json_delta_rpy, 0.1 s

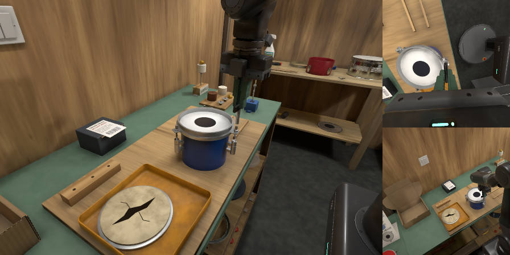R 439 -82 1030, 0 0 -100, -99 10 0, 7. Base. Camera 269 395 1230, 48 -72 -49, -82 -57 2

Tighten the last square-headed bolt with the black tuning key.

{"arm": {"grip": 0.00}}
